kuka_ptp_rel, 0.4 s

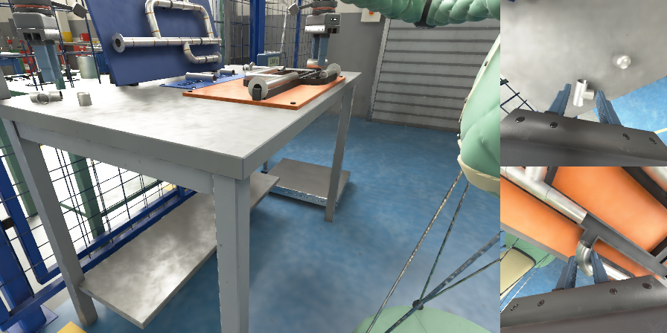R joints 85 62 -79 134 -88 96 17, 557 -245 879, 0 0 -100, 82 -57 0, 26. L joints 98 42 -100 76 97 -86 -89, 940 325 860, 0 0 -100, -84 54 0, 46. Torso joints 503. Camera 182 568 943, 55 -72 -43, -79 -61 1

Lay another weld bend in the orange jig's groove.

R: PTP_REL {A1 -0.06, A2 0.10, A3 -0.01, A4 0.03, A5 -0.05, A6 -0.03, A7 -0.08}
R: GRIP(0.2)
L: PTP_REL {A1 -0.10, A2 -0.22, A3 0.05, A4 -0.31, A5 -0.02, A6 0.02, A7 -0.08}
